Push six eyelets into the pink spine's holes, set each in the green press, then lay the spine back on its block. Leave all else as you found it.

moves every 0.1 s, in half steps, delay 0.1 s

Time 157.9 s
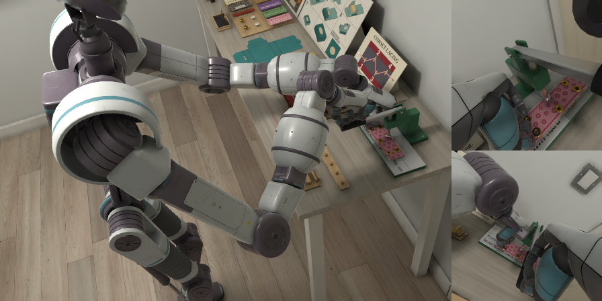C546 R551783535500600500596500526000t524549632i528564634m509554582e477774432 L581816561499599486400500506002t525459633i527429636m509444578e443763591

hold
Rm500501498
R500510500
R500516500 L502500501
R500522500
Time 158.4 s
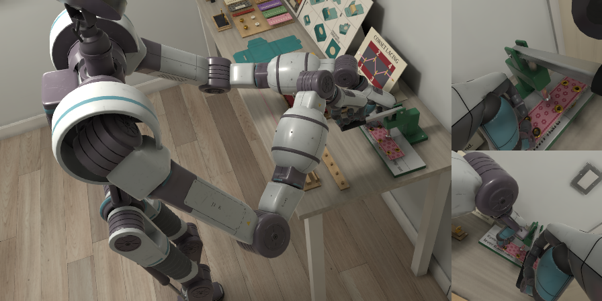C546 R551783535500600500596500526000t524549632i529564634m509556579e477774432 L581816561499599486400500506002t525459633i527429636m509444578e443763591

R500528500 L504500501
R500532500t501505499
R500534500
R500528500
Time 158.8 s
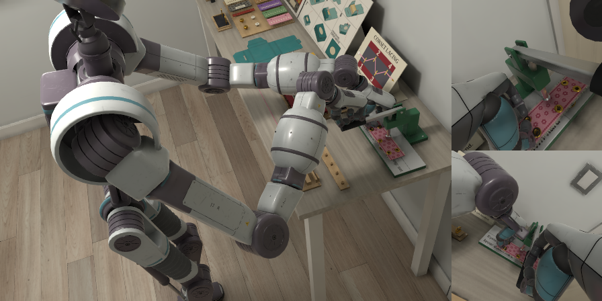C546 R551783535500600501596500526000t524549631i529564633m509556579e476774432 L581816561499599486400500506002t525459633i527429636m509444578e444763591

R503512499 L504500501
R503488499 L502500501t500495498i501505498
R508458501 Lt500494498i501506497
R514428503 L503500503t500493498i501507497
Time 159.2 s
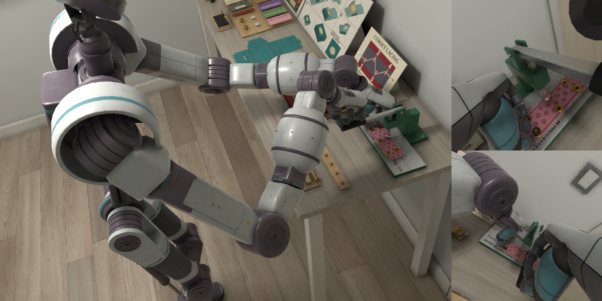C546 R551782535499600500596501526000t524549633i529564635m509556579e478774433 L581816561499599485400500506002t525459633i527429635m509444578e443764591

R519418505 L509500504t500492497i501508496
R521432506e538466519 L518500505t500494498i501506497
R521448506500500500500 L527502508t501496498i501505497
R518466505 L528502511
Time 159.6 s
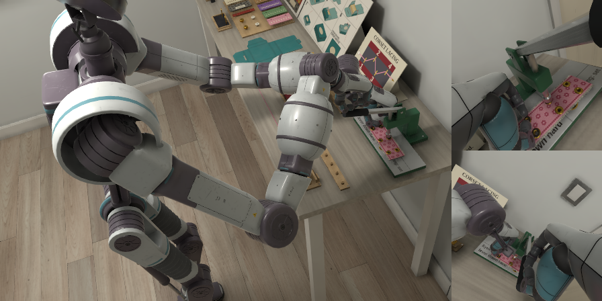C546 R555766536500600500596500526000t524549633i529564635m509556579e486767438 L584816562499599486400500506002t524459633i527429636m509444578e446762590

R510484502 L523502507
Ri500496498 L516502504i501505498
Rt500501500i500499500
Ri500500499m500500503 L501502503
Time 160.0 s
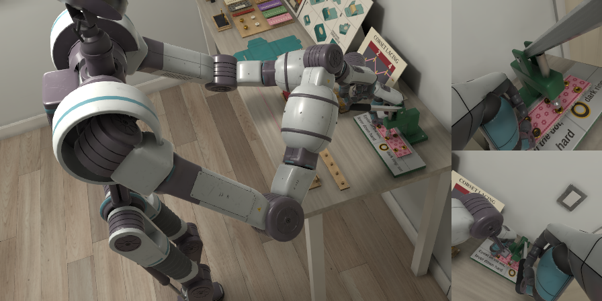C546 R557763536500600500596500527000t524549633i528564635m509556579e487766439 L588816563499599485400500506002t524459633i527429636m509444578e450760588

Rt500500499i500500499m500499504
Rm500499505
hold
Rm500500502
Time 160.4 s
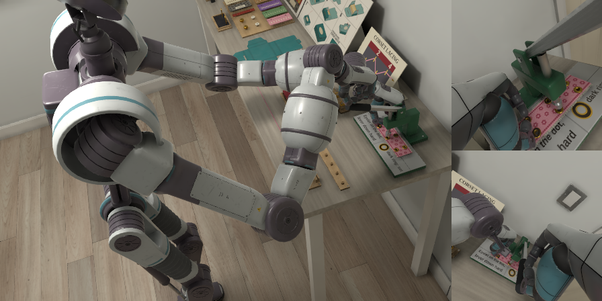C546 R557763536500600500596500527000t524548632i528565635m509555583e487766439 L588816563499599486400500506002t524459633i527429636m509444578e450760588

hold
R500504500m500500501 L498504499
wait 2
L500504500
R500504500t501501500 Lt500495498i501505497
R492518499 Lt500493497i501506496
